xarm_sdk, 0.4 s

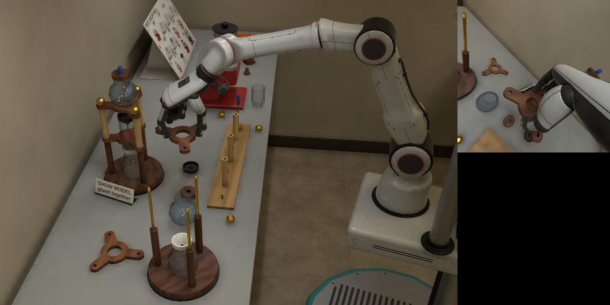R 727 124 284, 3 -2 -100, 89 45 1, 53, tips 22 14 177, 21 113 178, 9 64 89, -14 61 79, -31 59 72. Base. Camera 75 1395 1244, 29 -75 -59, -93 -36 -1
arm.set_servo_cartesian([726.6, 124.0, 284.3, 179.1, 1.7, 117.0])
arm.set_gripper_position(330)
arm.move_thumb(21.6, 14.4, 176.6)
arm.move_index(21.4, 112.8, 178.1)
arm.move_middle(8.8, 64.4, 88.7)
arm.move_ring(-14.0, 60.8, 79.3)
arm.move_little(-31.0, 59.3, 72.2)
base.move(0.0, 0.0, 0.0)

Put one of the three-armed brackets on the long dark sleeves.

arm.set_servo_cartesian([703.5, 210.0, 333.3, 179.4, 0.2, 121.1])
arm.set_gripper_position(234)
arm.move_thumb(22.5, 31.4, 175.5)
arm.move_index(22.6, 97.7, 176.7)
arm.move_middle(8.8, 64.5, 88.6)
arm.move_ring(-14.2, 61.1, 78.7)
arm.move_little(-30.3, 58.9, 72.3)
